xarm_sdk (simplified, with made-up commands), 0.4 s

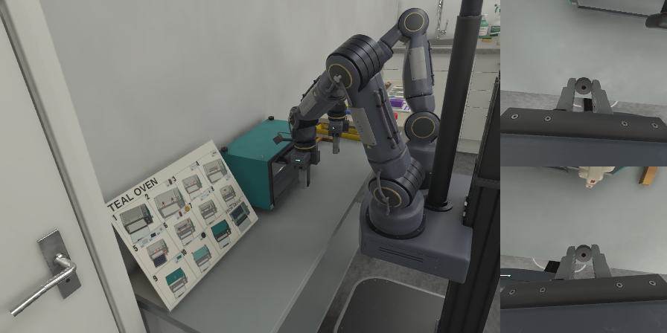R 339 -149 99, 0 1 -100, 23 -97 -1, 23. L 340 136 101, 0 0 -100, 3 -100 0, 23. Base. Camera -62 1040 667, 50 -74 -45, -85 -52 -9
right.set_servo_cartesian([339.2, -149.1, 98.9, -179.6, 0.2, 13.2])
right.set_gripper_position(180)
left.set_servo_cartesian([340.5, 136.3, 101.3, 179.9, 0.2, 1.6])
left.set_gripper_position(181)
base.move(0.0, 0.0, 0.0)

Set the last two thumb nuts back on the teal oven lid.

right.set_servo_cartesian([399.4, -160.4, 177.1, -179.9, 0.0, 25.6])
right.set_gripper_position(3)
left.set_servo_cartesian([398.0, 147.1, 174.2, 179.7, -0.2, 2.9])
left.set_gripper_position(0)
base.move(-0.1, -0.1, 0.0)
